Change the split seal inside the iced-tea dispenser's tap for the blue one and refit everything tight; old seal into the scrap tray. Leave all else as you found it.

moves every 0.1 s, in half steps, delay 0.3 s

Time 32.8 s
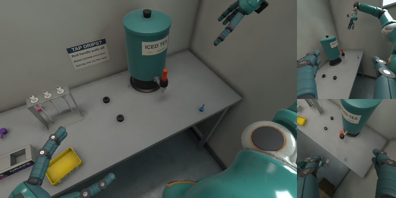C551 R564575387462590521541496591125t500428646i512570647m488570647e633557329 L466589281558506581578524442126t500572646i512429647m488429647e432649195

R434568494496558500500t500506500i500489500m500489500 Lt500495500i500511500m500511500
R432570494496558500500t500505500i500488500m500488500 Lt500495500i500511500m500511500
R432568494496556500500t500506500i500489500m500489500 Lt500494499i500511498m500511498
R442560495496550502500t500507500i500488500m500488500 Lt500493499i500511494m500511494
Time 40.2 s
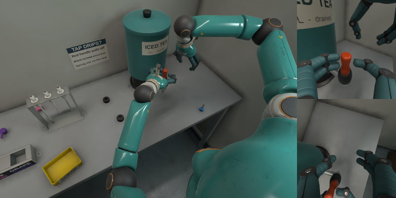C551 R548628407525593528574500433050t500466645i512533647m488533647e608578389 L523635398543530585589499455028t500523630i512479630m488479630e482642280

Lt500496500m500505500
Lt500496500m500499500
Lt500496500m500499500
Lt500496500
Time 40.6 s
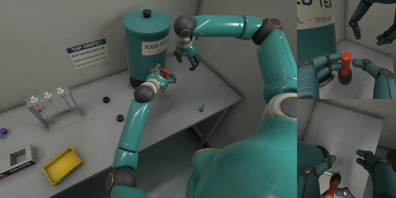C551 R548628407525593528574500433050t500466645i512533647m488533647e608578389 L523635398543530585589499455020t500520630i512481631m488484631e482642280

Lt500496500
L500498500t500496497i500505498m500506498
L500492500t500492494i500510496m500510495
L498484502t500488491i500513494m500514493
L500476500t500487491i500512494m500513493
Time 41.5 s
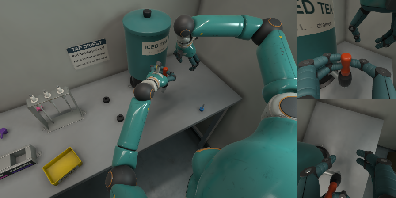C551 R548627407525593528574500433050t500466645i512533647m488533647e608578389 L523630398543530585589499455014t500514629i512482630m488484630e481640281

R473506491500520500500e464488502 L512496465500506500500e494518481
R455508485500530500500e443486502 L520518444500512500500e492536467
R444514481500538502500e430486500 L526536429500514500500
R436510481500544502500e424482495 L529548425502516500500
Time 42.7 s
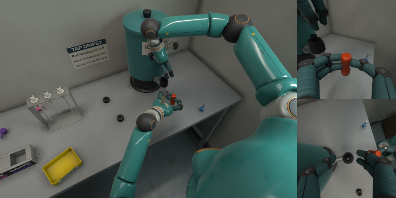C551 R523633399534594509524500403050t500466645i512533647m488533647e578574387 L533654374557530577580500441013t500514629i512483630m488484631e479657261

L502558502
L500536500
L500518500
L502512500
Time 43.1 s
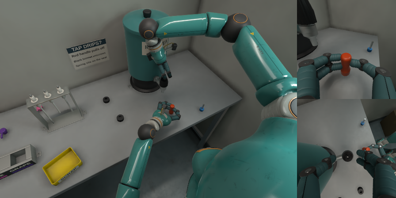C551 R522633398534594507522500402050t500466645i512533647m488533647e576573387 L533674374557530577581500441013t500514629i512483630m488484631e484661257

L502510500
L500506500
hold
hold
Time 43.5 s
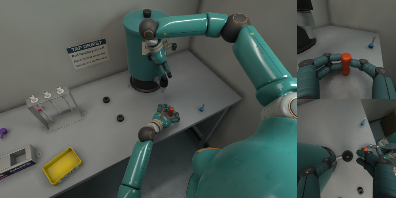C551 R522633398534594507522500402050t500466645i512533647m488533647e577573387 L533678374557530577581500441013t500514629i512483630m488484631e484662256

L498506500
L498508500
L500508500
Lt500484490m500517490
hold
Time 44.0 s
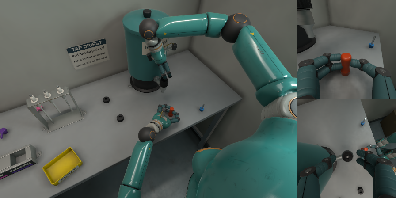C551 R522633398534594507522500402050t500466645i512533647m488533647e577573387 L533678374556530577581500441013t500514629i512483630m488484630e484662256

hold
R500518502500502502500 L498504500t500492496i500508497m500509496
R498536500 L500502500500500500500t500500499i500501500m500501500
R498550500 Lt500502500i500499500m500499500
R498556500 L500500500t500503500i500497500m500497500
R500548500502500502500 Lt500503500i500496499m500496500
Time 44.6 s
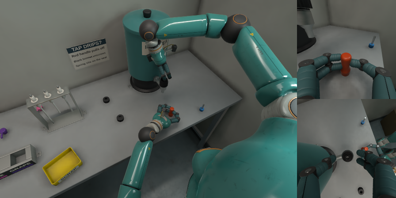C551 R522636398533594507521500402050t500466645i512533647m488533647e577574387 L533678374556530577581500441014t500514629i512482630m488485631e484662257

R500536500t500504500i500496500m500496500 L498496500t500509501i500492499m500491500
R500518500t500512500i500488500m500488500 L495476493t500510500m500491500
L487452486i500496500e483500488
Rt500501499i500499499m500498499 L471432475500498500500t500504500
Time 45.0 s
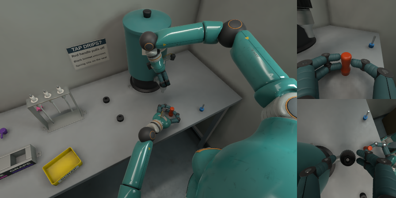C551 R522647398532594508521501402049t500466645i512532647m488532647e576580388 L533678374556530577581500441023t500519629i512478630m488480631e484662257

R500500502t500508497i500494497m500491497 L452426464500496500500t500496501i500504501m500505500
Rt500520492i500485494m500482494 L433430456500492498500m500505500
R500500502500496500500t500528488i500478492m500476491 L419444450502490496500t500495500i500505500m500505500
R500498500500472500500m500476491 L413450448502488498500t500498499i500501499m500501499
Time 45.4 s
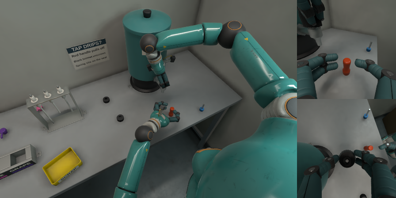C551 R522648398532594508521501402037t500473645i512526647m488528647e576580388 L529667370556530578581500442036t500527629i512474630m488474631e481662254

R500498498500444500500t500528487i500475491m500472490 L415452450502488498500t500493496i500505497m500505497e464492442
R502498496500418500500 L419454452504488498500t500501499i500501499m500502499
R502498496500402500500 L425458455504490498500t500496497i500506498m500506498
R504498496500394498500t500529487i500476492m500473491e546484505 L440466465502492498500t500503502i500498502m500498502
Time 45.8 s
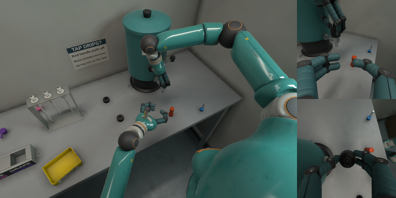C551 R522648398531594512534501406032t500476644i512525646m488527646e577580388 L511654359549528582586500448026t500522629i512478630m488479630e470659243

R506500497500392500500 L458476477500494498500t500497500i500502500m500502500
R508500499500394500500 L479488488t500502502i500498502m500497502
R508500499500394500500
R510500501500394500500e575490498
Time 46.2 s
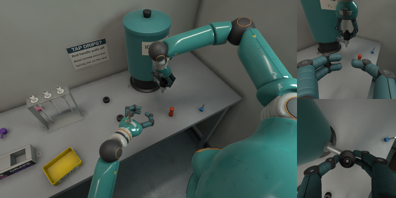C551 R522648398515594530588501453032t500476644i512524646m488526646e584578389 L496646351544526586589500455021t500520628i512481629m488482629e464657232

R510500501500394500500e577490495 L502502502
R510500503500396498500e571494492
R509500505498398498500
R509500505498402500500
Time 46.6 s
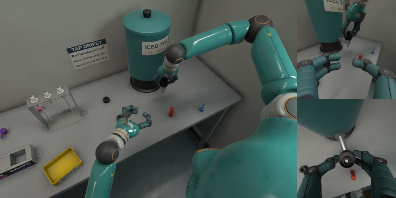C551 R522648397488594533595501531032t500475644i512523646m488526646e598576390 L495645349543526586589500455024t500521629i512480631m488480631e462656230

R509502507498408500500
R507502507500412500500
R507500507500414500500
R507500509498416500500
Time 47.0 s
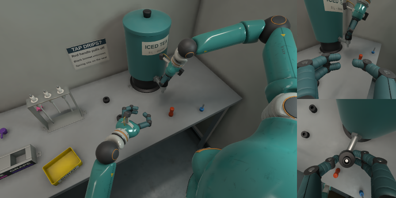C551 R522647397468594514541500591032t500475644i512523646m488525646e613576388 L495645350543526586589500455024t500521629i512480631m488480631e462656230

R505500511498414500500
R505500511500412500500e481528510
R503500510500418500500e475534511
R503500510500428500500
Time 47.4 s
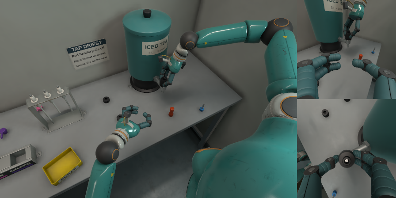C551 R522647397466594493478500598032t500475644i512523646m488525646e614578388 L495645350543526586589500455024t500521629i512480631m488480631e462656230

R503500508500450500500
R503500508500478498500
hold
hold
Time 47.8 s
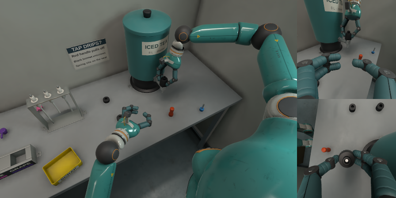C551 R523647398474594477432499573032t500475644i512523646m488525646e609584390 L495645350543526586589500455024t500521629i512480631m488480631e462656230

R503500506t500522492i500484495m500482495
R502500504t500507498i500495499m500495499
Rt500499500i500501500m500501500
R502500504498506500500t500498500i500502500m500502500
R504500502498530500500t500497500i500503500m500503500
R504500500500556500500t500497500i500505500m500504500
R502502498500578500500t500495500i500508500m500505500
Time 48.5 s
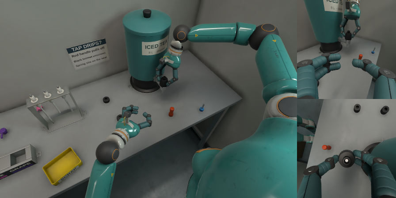C551 R523647398475594477430499571035t500473645i512524646m488526647e608584390 L495645350543526586589500455024t500521629i512480631m488480631e462656230

R500502496498588500500t500494500
R500500496498592500500t500496501i500504500
R500500496500590500500t500499501
R498500496500590500500
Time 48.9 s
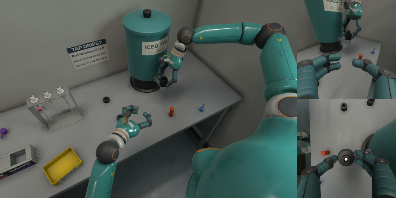C551 R523647398468594487460499592043t500469645i512529646m488530647e614582389 L495645350543526586589500455024t500521629i512480631m488480631e462656230

R498500496500590500500t500501500e484488502
R498500496500590500500
R496500498500596500500
R496500498498600500500
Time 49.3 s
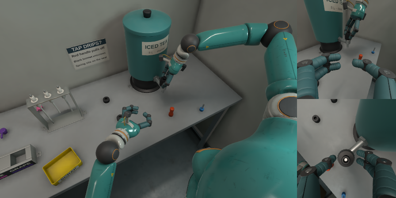C551 R523647398467594512534500594049t500466646i512533646m488532647e615579388 L495645350543526586589500455024t500521629i512480631m488480631e462656230

R494500497500604500500
R496500500500606500500e427502506
R494500501500608500500
R496498502500608500500
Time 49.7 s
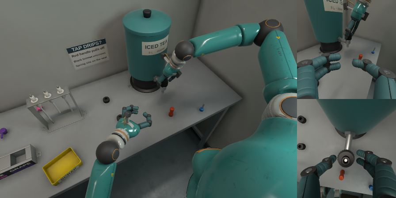C551 R523647397480594528582500557049t500466646i512533646m488532647e607580390 L495645350543526586589500455024t500521629i512480631m488480631e462656230

R496502502500608500500
R496500504502608500500
R496500504502606500500
R496500504500604500500t500503500i500498500m500497500e455506493
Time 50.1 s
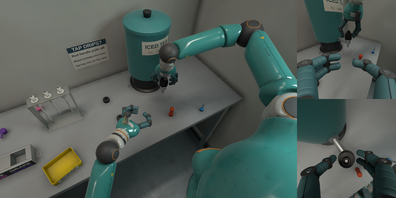C551 R522647398506594533598501481049t500466646i512533646m488532647e592581390 L495645350543526586589500455024t500521629i512480631m488480631e462656230

R498500504500594500500t500505500i500495500m500495500
R500500504500576500500t500505500m500495500
R500500502500546500500t500505500i500495500m500495500
Rt500505500i500495500m500499500
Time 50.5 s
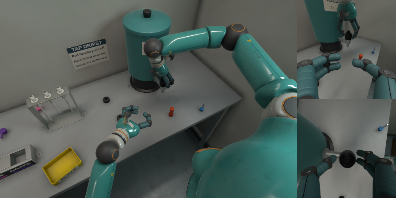C551 R522647398529594516547500412047t500467646i512532646m488531647e578584389 L495645350543526586589500455024t500521629i512480631m488480631e462656230

R500500500502480500500t500505500i500495500
R500500498502448500500t500503499i500498500m500496499
R502500496500422500500t500515495i500488497m500485496
R502500496500404500500t500526489i500479493m500476493
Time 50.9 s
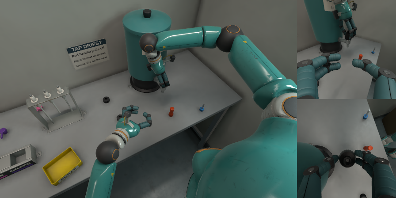C551 R522647398533594507521500402038t500473646i512527647m488529647e577585389 L495645350543526586589500455024t500521629i512480631m488480631e462656230

R504500496500396500500t500528487i500478492m500476492
R504500496500394500500t500527488i500480493m500477493
R506500499498394500500t500527489e564486505
R508500499498394500500t500526489i500481494m500478493
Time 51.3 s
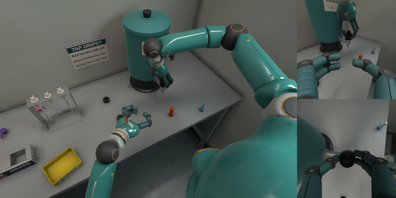C551 R522647398524594524568501426033t500475645i512525646m488527647e581583390 L495645350543526586589500455024t500521629i512480631m488480631e462656230

R508500499500394500500t500525490i500482494m500479494
R508500501500394500500
R508500503500394500500e574486490
R508500503498396500500t500524491i500483495m500481494
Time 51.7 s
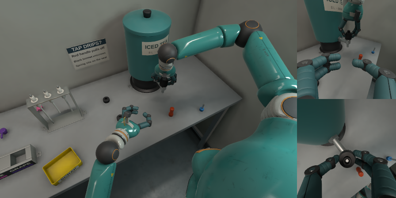C551 R522647397497594534600501507032t500475645i512524646m488526646e598581391 L495645350543526586589500455024t500521629i512480631m488480631e462656230

R507500505498402500500
R507500505500408500500t500523491i500484495
R507500507500412500500m500482494
R505500507498412500500t500522492m500483495
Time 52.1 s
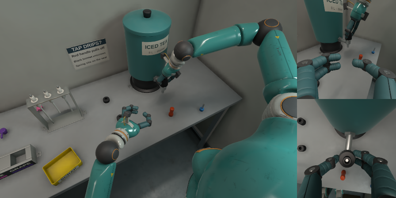C551 R522647397474594523566500575033t500475645i512524646m488526647e612579389 L495645350543526586589500455024t500521629i512480631m488480631e463656230

R505500509498412500500i500485496
R503500508500410500500
R501500508500408500500
R501500508498414500500
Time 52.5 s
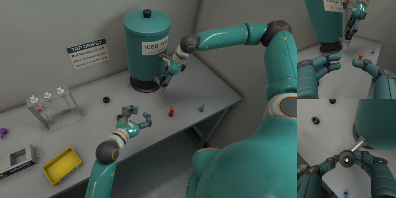C551 R522647397466594502505500600033t500475645i512524646m488526647e616580388 L495645350543526586589500455024t500521629i512480631m488480631e463656230

R501500508498426500500t500521492i500486495m500484495
R499500506500450500500
R501500506500478500500i500486496m500484496
hold
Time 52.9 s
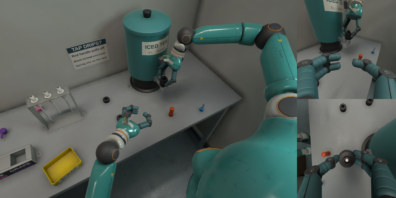C551 R523647397470594483449499586033t500475645i512524646m488526647e612583389 L495645350543526586589500455024t500521629i512480631m488480631e463656230

R502500504
R500500500500500500500
hold
hold
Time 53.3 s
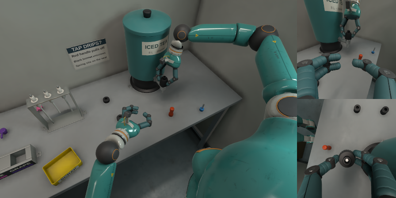C551 R523647398475594477430499571033t500475645i512524646m488526647e609585390 L495645350543526586589500455024t500521629i512480631m488480631e463656230

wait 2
Rt500512497i500492498m500491498
Rt500501500i500499500m500499500
Rt500499500i500501500m500501500
Rt500498500i500503500m500503500
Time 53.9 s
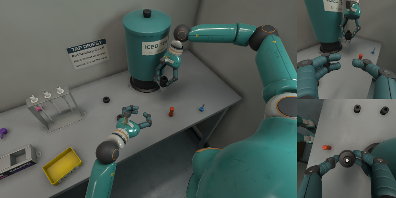C551 R523647398475594477430499571034t500474646i512524647m488527647e609585390 L495645350543526586589500455024t500521629i512480631m488480631e463656230

Rt500497500i500504500m500504500
Rt500494500i500507500m500506500
Rt500494500m500504500
hold
R500500500t500498500
hold
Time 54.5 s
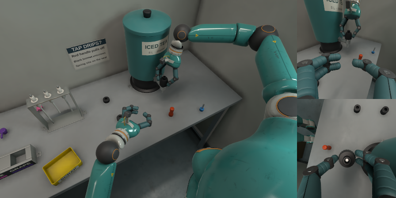C551 R523647398475594477430499571044t500469646i512530647m488532647e609585390 L495645350543526586589500455024t500521629i512480631m488480631e463656230

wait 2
R500500500500514500500
R502500502500540498500
R504500500500564498500
R502500498500582500500
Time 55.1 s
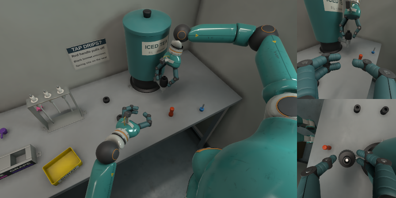C551 R523647398474594477431499572049t500466646i512532647m488533647e609585390 L495645350543526586589500455024t500521629i512480631m488480631e463656230

R500500496500590500500
R500500496500590500500
R500500496500590500500
R498500496500592500500e490488501
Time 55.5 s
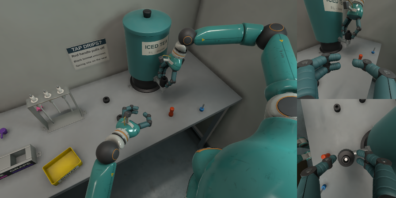C551 R523647398467594492475499597049t500466646i512533647m488533647e614583389 L495645350543526586589500455024t500521629i512480631m488480631e463656230

R496500496500592500500
R496500496500596502500
R498498498500600502500
R496500498500602500500
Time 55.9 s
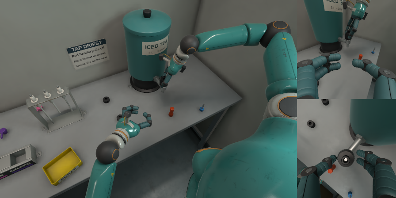C551 R523647397470594517548500588049t500466646i512533647m488533647e614580389 L495645350543526586589500455024t500521629i512480631m488480631e462656230

R494500499500604500500e427504508
R494500501500608500500
R496500500500608500500
R496502500500608500500
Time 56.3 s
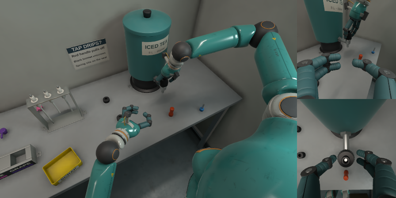C551 R522647397489594533595501531049t500466646i512533647m488533647e602581390 L495645350543526586589500455024t500521629i512480631m488480631e462656230

R496500502500608500500
R496500504500608500500e440508493
R496500504500606500500
R496498504502600500500t500505500i500495500m500494500
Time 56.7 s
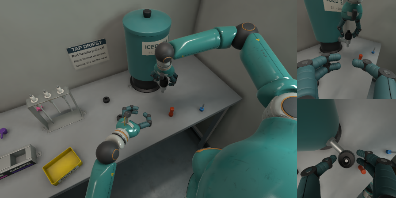C551 R522647398515594530588501453049t500466646i512533647m488533647e587584390 L495645350543526586589500455024t500521629i512480631m488480631e462656230

R500502504502584500500
R500500504500562500500t500505500i500495500
R500500502500532500500t500505500i500495500
R500500500500498500500t500505500i500495500m500499499
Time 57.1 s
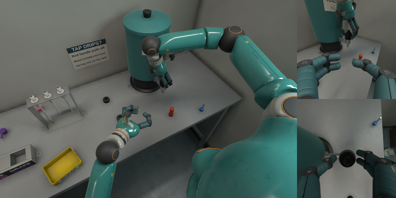C551 R522647398531594514540501409045t500468646i512531647m488531647e579586389 L495645350543526586589500455024t500521629i512480631m488480631e462656230

R500500498500464500500t500505498i500496499m500494498
R500500498500436500500t500516494i500488496m500485496
R502500498500412500500t500527489i500479493m500477493
R502500496500398500500t500530486i500477491m500475491
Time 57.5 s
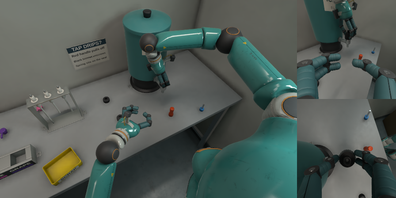C551 R522647398532594511532500405036t500474646i512526647m488528647e578586389 L495645350543526586589500455024t500521629i512480631m488480631e463656230

R504498496500394500500t500530486i500476491m500474491e552482506
R506498497500394500500t500529487i500477492
R506500499500394500500i500478493m500476492
R508500499500392500500t500528488i500479493
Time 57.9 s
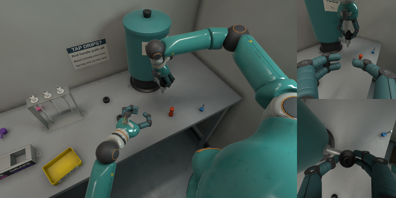C551 R522647398517594530586501450032t500476645i512524646m488526646e586584390 L495645350543526586589500455024t500521629i512480631m488480631e463656230

R508500501498392500500
R508500501498394500500e575488494
R508500503498398500500t500527488i500480493m500478493e574482490
R507500505500400500500t500526489
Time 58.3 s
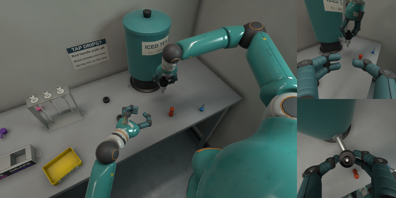C551 R522647397490594533596500527032t500475645i512524646m488526646e601582391 L495645350543526586589500455024t500521629i512480631m488480631e463655230

R507498505500402500500
R507498505498406500500i500481494 L502504500500500500500
R505496507498410500500
R505496507498412500500
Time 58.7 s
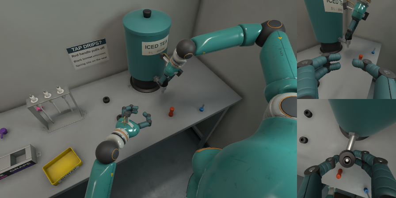C551 R522647397472594521559500581032t500475645i512524646m488526646e611580389 L495644350543526586589500455024t500521629i512480631m488480631e462655230

R503494508500410502500
R501494508500408502500
R501492508498412500500
R499492508498422500500e467512508
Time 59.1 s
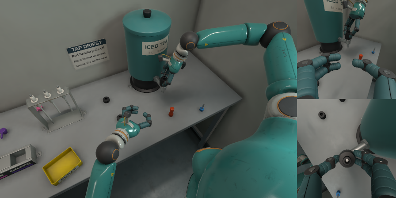C551 R523646397466594496486499599032t500475645i512524646m488526646e616581388 L495645350543526586589500455024t500521629i512480631m488480631e463656230

R499490508500438500500t500525490m500479494e467504506
R499490506500466500500
hold
Rt500524491i500483495m500481494
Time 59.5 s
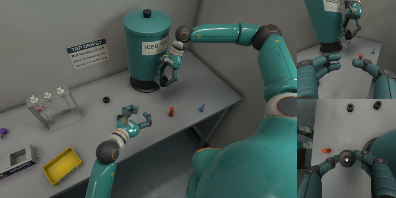C551 R523646397473594479438500578032t500475645i512524646m488526646e611584390 L495645350543526586589500455024t500521629i512480631m488480631e463656230

Rt500523491i500484495m500482494
Rt500516495i500489497m500488497
R500496504t500504499i500497499m500497499
R500500504t500499500i500501500m500501500
Rt500498500i500502500m500503500
R502500502498510500500t500497500i500504500m500504500
R502502500500534500500t500496500i500506500m500505500
R502502498500560500500t500495500i500507500m500505500
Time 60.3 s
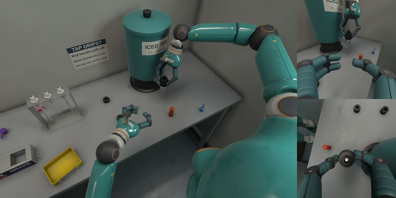C551 R523646398475594477430499572036t500472646i512525646m488527647e608585390 L495645350543526586589500455024t500521629i512480631m488480631e463655230

R502500496500578500500t500495500i500505500m500503500
R502500496500588500500t500498500
R500498496500592500500
R498500496500590500500
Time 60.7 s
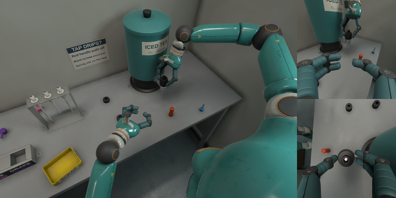C551 R523646398470594483449499586045t500469646i512530646m488531647e612583389 L495645350543526586589500455024t500521629i512480631m488480631e463656230

R498500496500590500500e494484499
R498500496500590500500
R496498496500592500500
R496500498500596502500
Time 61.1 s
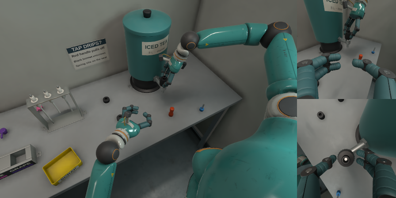C551 R523646398466594505513499599049t500466646i512532646m488532647e616581388 L495645350543526586589500455024t500521629i512480631m488480631e463656230

R496500498500600502500
R496500498500604500500
R494498499500606500500e425504506
R494500501500608500500
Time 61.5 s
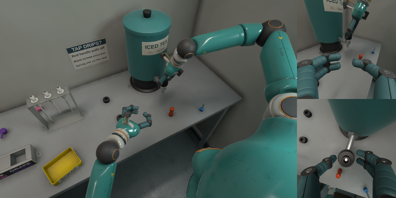C551 R523646397476594525573500569049t500466646i512532646m488532647e610580389 L495645350543526586589500455024t500521629i512480631m488480631e463656230

R494500501500608500500
R496502502500608500500
R496498504500606500500
R496498504500606500500e448506494
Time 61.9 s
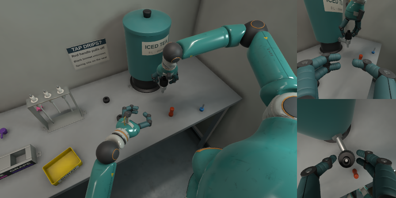C551 R522646398504594534599501487049t500466646i512532646m488532647e591582390 L495645350543526586589500455024t500521629i512480631m488480631e463655230

R498500504502604500500t500504500i500496500m500495500
R498500504502590500500t500505500i500495500m500494500
R498498504500570500500t500505500
R502502502500540500500t500505500i500495500m500498500
